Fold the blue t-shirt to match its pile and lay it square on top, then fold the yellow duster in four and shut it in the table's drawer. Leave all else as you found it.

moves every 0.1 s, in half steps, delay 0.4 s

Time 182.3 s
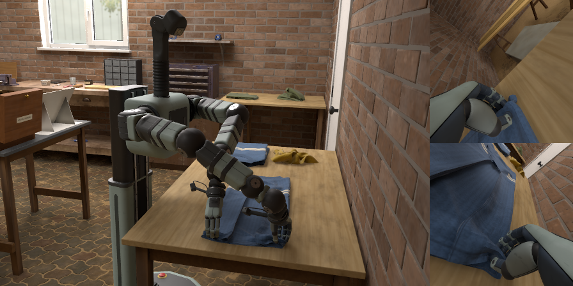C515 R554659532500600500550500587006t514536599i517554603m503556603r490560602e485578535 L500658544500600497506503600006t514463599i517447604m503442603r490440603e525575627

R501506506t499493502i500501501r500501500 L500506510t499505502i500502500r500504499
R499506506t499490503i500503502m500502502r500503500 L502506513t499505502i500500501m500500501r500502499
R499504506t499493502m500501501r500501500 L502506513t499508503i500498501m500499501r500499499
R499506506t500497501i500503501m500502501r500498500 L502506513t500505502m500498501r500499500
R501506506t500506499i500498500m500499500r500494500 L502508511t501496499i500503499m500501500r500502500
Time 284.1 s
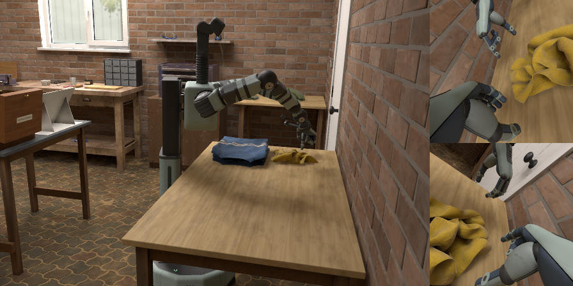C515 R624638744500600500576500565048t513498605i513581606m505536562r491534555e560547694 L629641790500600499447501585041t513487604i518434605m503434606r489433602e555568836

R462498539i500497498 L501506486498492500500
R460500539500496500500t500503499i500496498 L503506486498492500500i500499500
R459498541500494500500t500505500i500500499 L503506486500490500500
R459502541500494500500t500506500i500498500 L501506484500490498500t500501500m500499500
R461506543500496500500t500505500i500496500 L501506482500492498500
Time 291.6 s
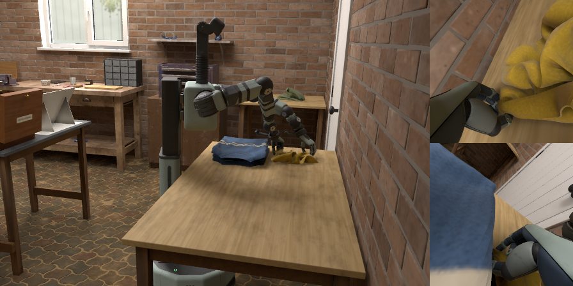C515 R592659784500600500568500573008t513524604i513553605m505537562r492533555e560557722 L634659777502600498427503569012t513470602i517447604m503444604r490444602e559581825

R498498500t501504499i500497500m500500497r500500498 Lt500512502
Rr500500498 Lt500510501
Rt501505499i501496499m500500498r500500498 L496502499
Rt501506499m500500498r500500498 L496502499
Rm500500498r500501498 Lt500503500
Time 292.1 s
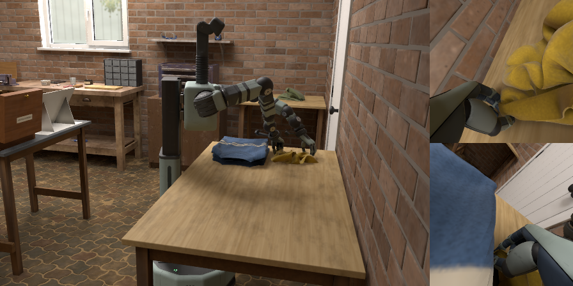C515 R592659784500600501568500573000t513532602i514545603m505537558r492533552e561557722 L634659776502600498427503569018t513474604i517444605m503443606r489445602e559581824

Rt501503500i500499500 Lt500502500
Rt500501500i499500500r500501500
Ri499500500m500500501r500501501 Li500501500m500501500r500501500
Rt501505498i501496499m500500502 Lt500496500i500503500m500503500r500503500
Rt501510497i501491497m500500501 Lt500495500
R498502498t501510496m500500499r500501499 Lt500497500i500501500m500501500
Lt501489497i500507498m500504498r500504500
Rt501509497r500501498 Lt502481494i500512496m500507497r500507500
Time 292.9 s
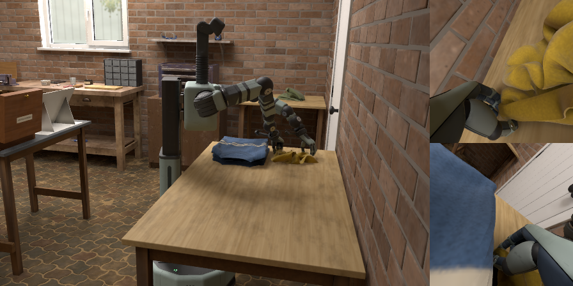C515 R592659784500600501568500573000t513532604i514546604m506537554r492535548e560557722 L634659776502600498427503569024t512481604i517444606m503443606r489444602e559581824

Rt501508498i501494498 L498500498t502482494
R498502498t501510497i501492497m500501499 Lt502482493i500510496m500506498
Lt501486494r500502500
R498502498 L498500500t501488496i499508498m500503500r500502500
R498500498t501508497i501493497 Lt500492497i499507498m500501501r500503500
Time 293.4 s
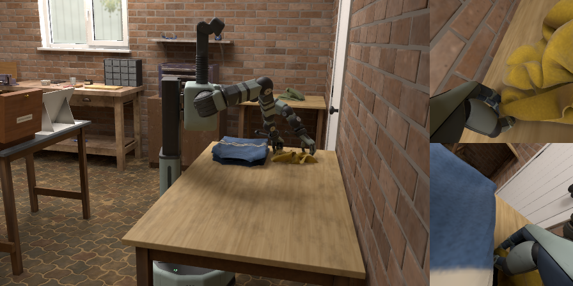C515 R592659784500600501568500573000t513533604i514545604m506537554r492536548e560557722 L634659777502600498427503569006t513470602i517453604m503449604r489449603e559581824

Rt501507498i501494498 Lt500496499i499506499
R498502498t501506498i501495498 L498502500t500498500i499505499m500500501r500503500
Lt500500501i499503499m500499501
Ri501496499 Lt500501501i500502500r500502500
Rt501509497i501492497 L498502500i500501500m500499501r500501500
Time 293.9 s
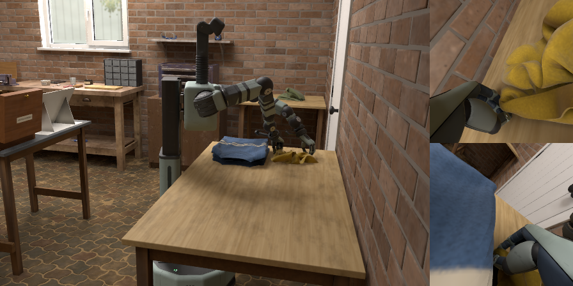C515 R592659784500600501568500573000t513533604i514545604m506538553r492536547e560557722 L634659776502600498427503569000t513465602i518454604m503455603r489455603e559581824

Rt501511496i501490496 Lt500504502i500498501m500498501r500495500
Rt502520491i503482491m500499501r500499501 Lt500503502i500497501
Rt504529484i506474484 L496502499t500504502i500498501r500497500
Ri506473483 Lt500500501i500503500m500503500r500506500
Rt504529484m500500499r500501500 L496502501t500497501i500506500m500504501r500506500
Rr500501499 Lt500496500i500506499m500505500r500507499
Lt500495500i500507498m500505500
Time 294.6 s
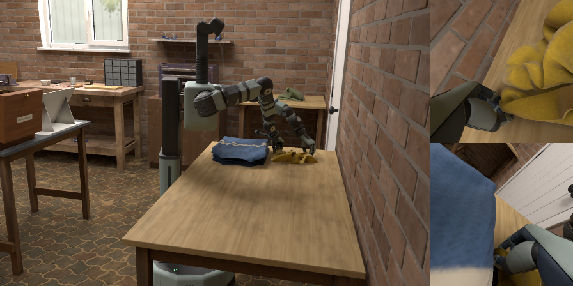C515 R592659784500600501568500573000t512533604i514544604m506538553r492536547e560557722 L634659776502600498427503569001t513467604i517453605m503453605r489454603e559581824

Lt500498500i500504499m500506500
L496502499t501490497i499508498m500502499
Lt502477490i498516493m501505496
Lt504466482i497523489m501508494
Lt505465480i497523488
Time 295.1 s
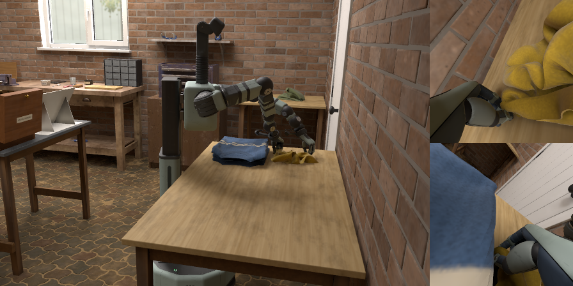C515 R592659784500600501568500573000t513535603i514543604m506537553r492536547e560557722 L634659776502600498427503569000t513465605i518454606m503458606r489461602e559581824

L498500500
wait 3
R500494498 L498494500
R500486498 L498486500
R500478498 L498478498
R500474498 L498474498
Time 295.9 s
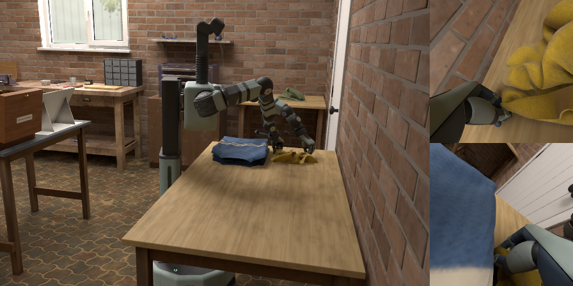C515 R592659784500600501568500573000t513535603i514543604m506537553r492536547e560557722 L634659776502600498427503569000t513462605i519454606m504462603r489462602e559581824

R500470498 L498470498
R501470496 L498468500
R501470496 L498468500
R501470496 L500468500502498500500
R503470496 L498470498
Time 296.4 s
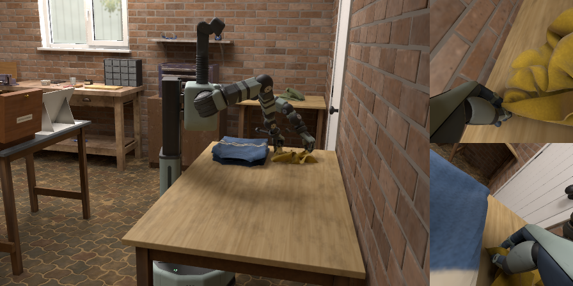C515 R593655784500600501568500573000t513535603i514543604m506537553r492536547e560554721 L634655777502600498427503569000t513462605i519454606m504462603r489462602e559578825

R500474498498500500500 L498472498
R500478498 L498478500500500502500
R498482498 L498482500
L498490500
R498496498
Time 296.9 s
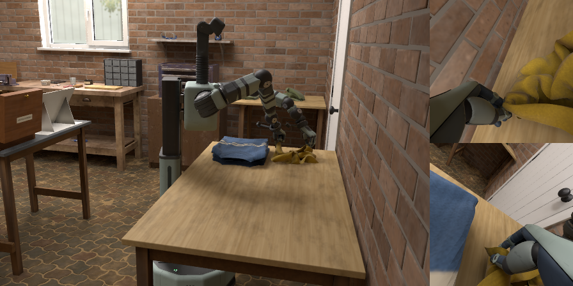C515 R594647783500600500568500573000t513535603i514543604m506537553r492536547e558548720 L635647776502600499427502568000t513462605i519454606m504462603r489462602e559573826

L498498500
hold
hold
hold
R499488496 L498488498
R499478494 L498478498
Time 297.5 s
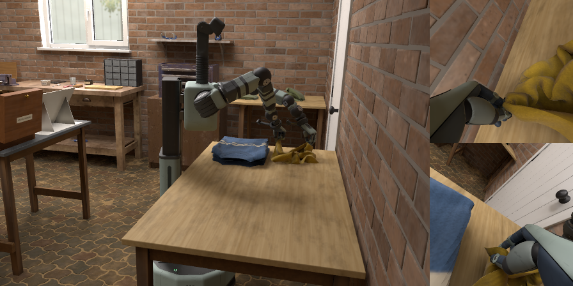C515 R594644783500600500568500573000t513535603i514543604m506537553r492536547e557545719 L635644777501600499427502568000t513462605i519454606m504462603r489462602e559571826

R497470493502498500500 L499470496502498500500
R498466491502496500500 L499466496
R498462489500496500500 L499462496500496500500
R498458489500496500500 L499458496
R496454487500496500500 L499454496502496500500
R495454485500494500500 L499452494
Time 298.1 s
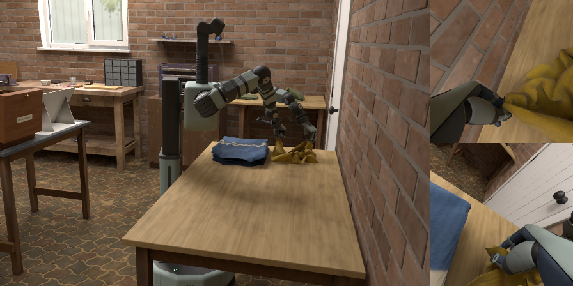C515 R594640783500600500568500573000t513535603i514543604m506537553r492536547e556542718 L635640777501600499426501568000t513462605i519454606m504462603r489462602e559569825

R495450483500494500500 L498450491500496502500
R495448483500494500500 L500450492500494502500e498484487
R496446481500494500500 L499446494500494500500e498484487
R496446479500492500500 L497446495500494500500
R494446478500492500500 L495444493500494500500
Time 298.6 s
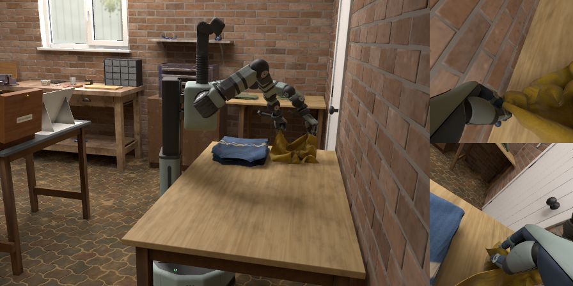C515 R594629780500600500565500576000t513535603i514543604m506537553r492536547e552535712 L636629776501600500424501566000t513462605i519454606m504462603r489462602e558562824

R492444478500492500500 L496444491500494500500
R490444476500490500500 L496444491500494498500
R491444474500488500500 L496444489500492498500
R490446469500488500500 L494446489500490498500
R488448467500488500500 L492446488498490498500
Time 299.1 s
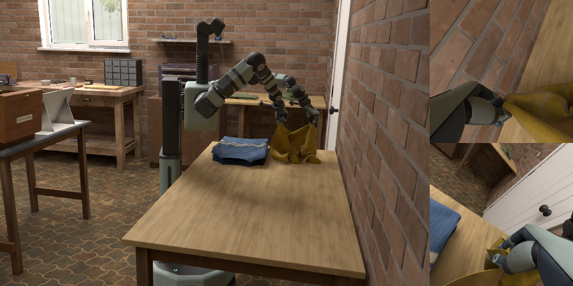C515 R593615775500600500559500581000t512535603i514543604m506537553r492536547e547527704 L636615774500600500421500561000t513462605i519454606m504462603r489462602e556555822

R488448467500488500500e481488460 L492448488498490498500
R488448467500488500500e481490460 L494448489498490498500
R488450467498486500500 L494450489498490498500
R490450469498486500500 L494450491497492495500
R491450474500488500500 L495450493497492495500
